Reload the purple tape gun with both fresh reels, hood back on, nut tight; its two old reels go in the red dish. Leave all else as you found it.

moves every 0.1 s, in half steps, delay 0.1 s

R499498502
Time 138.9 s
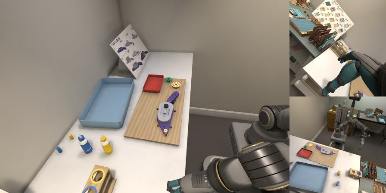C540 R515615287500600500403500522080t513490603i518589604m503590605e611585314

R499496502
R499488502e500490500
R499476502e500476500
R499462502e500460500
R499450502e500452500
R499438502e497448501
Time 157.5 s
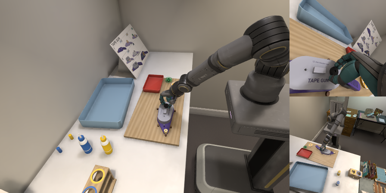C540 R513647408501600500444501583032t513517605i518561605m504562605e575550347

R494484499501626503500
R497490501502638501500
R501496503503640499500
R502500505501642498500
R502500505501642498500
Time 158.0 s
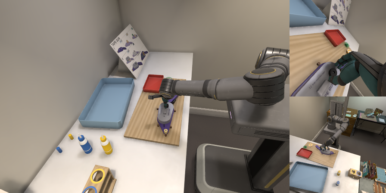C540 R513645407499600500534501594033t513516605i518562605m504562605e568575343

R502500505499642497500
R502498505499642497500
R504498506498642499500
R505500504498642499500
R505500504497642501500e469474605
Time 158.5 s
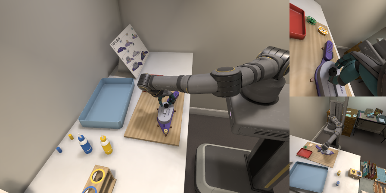C540 R513645408499600501599500517033t513516605i518562605m504562605e553579365

R503498504497642501500
R501496503497642501500e490446580
R500496500497642501500
R500496500497642501500
R500498500497642501500
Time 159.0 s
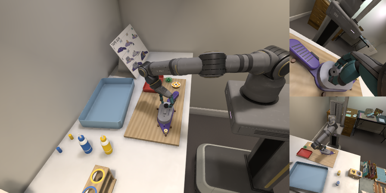C540 R513645408500600501564501423033t513516605i518562605m504562605e551569379

R502498501497640501500
R502498501499640502500
R501498498499640502500
R501498498500640500500e534440454
R501498498500640500500
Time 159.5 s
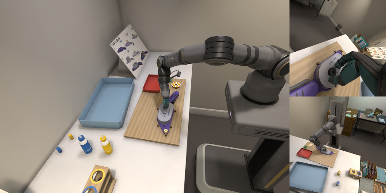C540 R513645407499600500465500406033t513516605i518562605m504562605e556556375

R502498501500640500500
R502500501500640500500e555448433
R502500501500640500500
R499500502500640500500e563464426
R499498502502640501500
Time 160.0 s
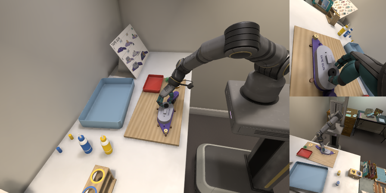C540 R513645407500600500401500483033t513516605i518562605m504562605e567545362

R499498502502640501500
R499500502502640501500
R497498501502640501500
R495496502502640501500
R496494500502640501500
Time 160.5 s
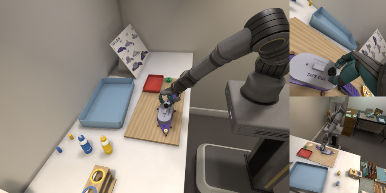C540 R513645408499600499437500577033t513516605i518562605m504562605e573538362

R498498499501640498500
R499500497501640498500
R499500497499640497500
R498500499498640499500
R496500500498638499500
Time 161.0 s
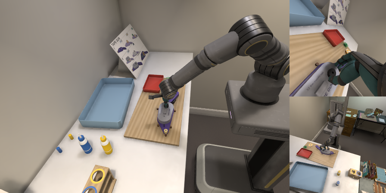C540 R513645408499600501536500593033t513516605i518562605m504562605e563549366

R496500503500638500500
R496502503500638500500
R498504504498640499500
R498508504498632499500
R498514504498616499500
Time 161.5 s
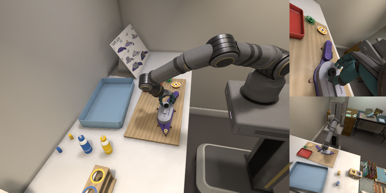C540 R513645407500600501599500516033t513516605i518562605m504562605e553562379

R497516505499584502500
R497512505499548502500
hold
hold
hold
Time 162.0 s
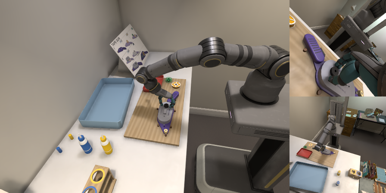C540 R513648408500600500595500469033t513516605i518562605m504562605e551565385

hold
Rt500506500i500495500m500495500
hold
Ri500495500m500495500
Ri500498500m500499500
Rt501508498i500494499m500497499
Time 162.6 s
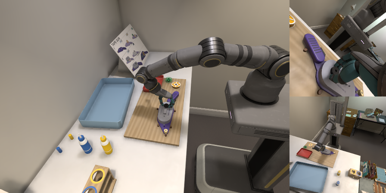C540 R513648408500600500595500469022t513523604i518557605m504557605e551565386

Rt501515496i500490497m500495498
Rt501513496
Rt501513497m500495499
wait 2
Rt501512497
Rt500510497i499493498m500497499
Rt500509498i499494499
Rt500507498
R502498501500496500500i500495499m500498499
R500498500500472500500t500506498
R499500502500442500500t500506499i500496499
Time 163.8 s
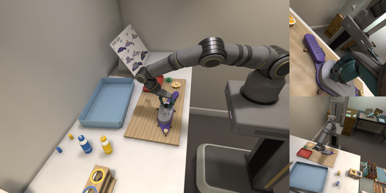C540 R513648408500600500596500471020t513523604i518556605m503556605e551565385

R499500502500408500500
R499498502500382500500t500507498i499495498
R497498501500366500500t501508498m500497499
R498498499501360498500
R498498499501360498500t501511497i500493498m500496499
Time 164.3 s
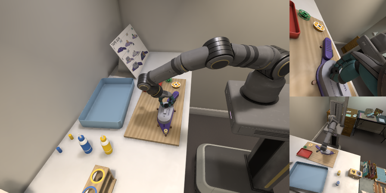C540 R513648408499600500590501544020t512523604i517556605m503556605e555559372

R500498500503358499500t501513496i500492498
R500498500500358500500i500491498
R500498500500358500500t501513496m501495499e562430470
R500498500500360500500m501496499
R500498500500360500500t501512497i499493498
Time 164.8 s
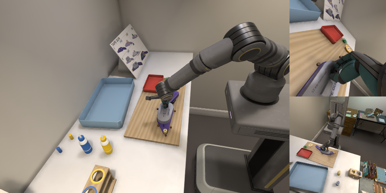C540 R512648408500600500506500600019t512523604i518554605m503555605e567545363

R503498499500360500500t501512497i499495499m500497499
R503500499500360500500t501511497m500498499
R505500498498360499500t501510498i500496499
R505500498498360499500t501509498i500497499m500499499e481546466
R504498500498360499500
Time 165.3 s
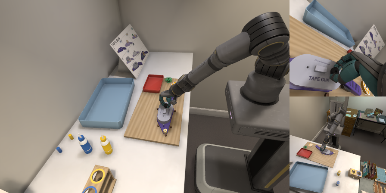C540 R513648407500600500417500555019t513523604i517555605m504556605e572544356

R502498501499360502500e442548532
R501498503497360501500t500509498i500494498m500497499
R503498504497360501500t500510497i500493498m500496499e435550568
R502498505498360499500
R502498505498360499500t501511497
